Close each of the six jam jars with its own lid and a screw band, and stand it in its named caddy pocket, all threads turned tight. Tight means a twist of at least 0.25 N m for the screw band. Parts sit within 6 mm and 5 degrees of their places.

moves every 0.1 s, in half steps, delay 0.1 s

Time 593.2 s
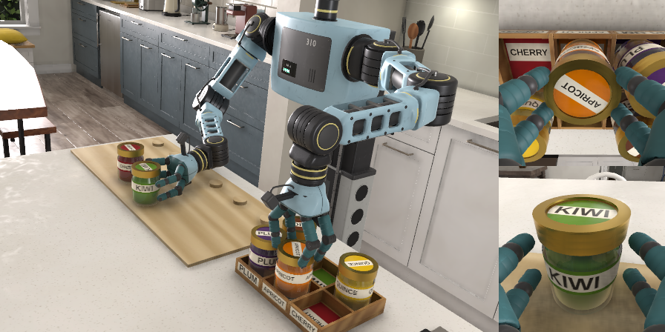C522 R449631527433516428427500568079t519452631i519548631m481548631r481452631e477610643 L531617444500600500440500580053t519535631i519466631m481467631r481534631e591555491

Li503515497m503513498r503487498
Li503515497m503513498r503487498
Li503515497m503513498r503487498
Li503515497m503513498r503487498
Li503515497m503513498r503487498
Li503515497m503513498r503487498
Li503515497m503513498r503487498
Li503515497m503513498r503487498
L500498504i503515497m503513498r503487498
Li503515497m503513498r503487498
Li503515497m503513498r503487498
Li503515497m503513498r503487498
Li503515497m503513498r503487498
Li503515497m503513498r503487498
Rt500507500i500494500m500494500r500506500 L501500503t499494499i503511498m503510498r503490498
Rt500513500i500488500m500488500r500512500 Lt500498500i501504500m501503500r501497500
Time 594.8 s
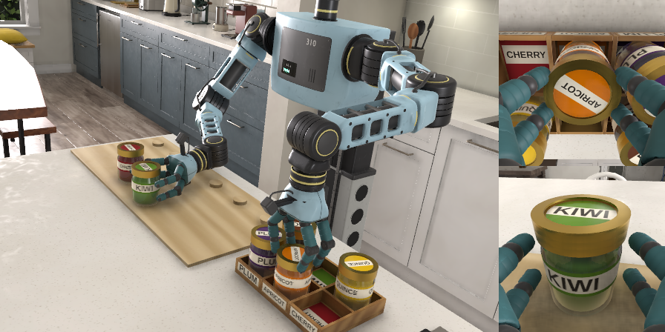C522 R449631527433516428427500568076t519454631i519547631m481547631r481453631e477610643 L530619444500600500440500580053t519535631i519466631m481467631r481534631e591556491

Rt500513500i500488500m500488500 L503502503t500501500i500499500m500499500r500501500
Rt500505500i500490500m500495500r500510500 L500500504t500503500i500497500m500497500r500503500
Rt500501500i500499500r500501500 L501494503t500505500i500495500m500495500r500505500
Rt500510499i500486498m500485498r500513498 L500472504t499508500i500492500m500491500r500508500
Rt500519497i500473495m500472495r500526495 L496450509498498499500t499506500r500506500
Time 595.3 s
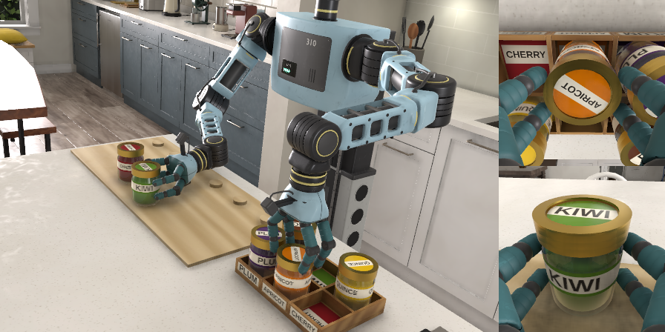C522 R449631527433516428427500568062t519462631i519540631m481539631r481461631e477610642 L531619444500600500440500580061t519539631i519462631m481463631r481538631e591556491

Rt500524495i500464491m500464491r500534491 L473436530498484499500t499503500i500496500m500496500
L445436558500470500500r500501500
Re501500498 L415454585500454500500e465482497
L400476602500444500500
L390490611500436500500t500499500
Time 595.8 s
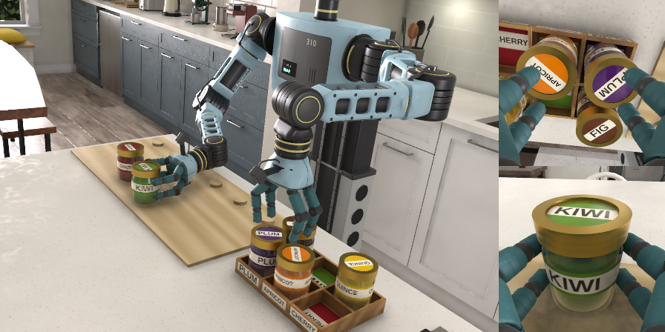C522 R449631527433516428427500568058t519463631i519538631m481538631r481463631e477610642 L521608453500600499426500568071t518544631i519457631m481457631r481543631e589553491

L388496615502434501500
L386498616502434501500
L388498617502434501500
L386498616500434500500
L386498616499434502500
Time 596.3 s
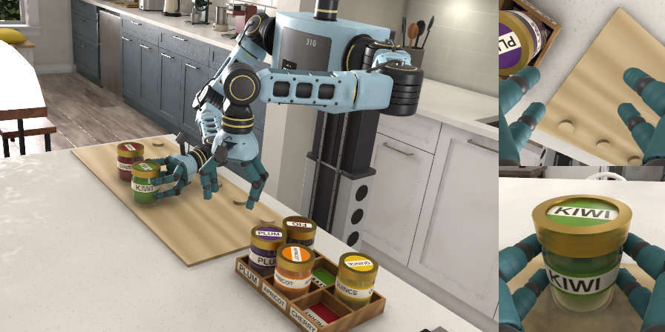C522 R449631527433516428427500568058t519463631i519538631m481538631r481463631e477610642 L497607477500600500403501526070t518543631i519457631m481457631r481543631e574552492

L386498616499434502500e394496534
L388498617501434503500e391492543
L388496617501434503500e389494553
L388496617499436502500
L388498617499436502500
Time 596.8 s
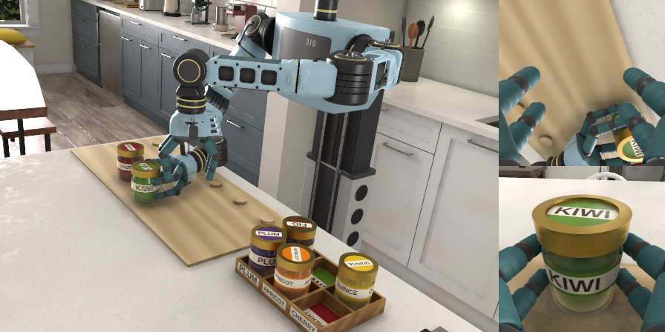C522 R449631527433516428427500568058t519463631i519538631m481538631r481463631e477610642 L473607501500600500402500478070t518543631i519457631m481457631r481543631e552551499

L388502615499436502500
L392512610499436502500
L403524599499440502500
L434538569499458502500
L466546536
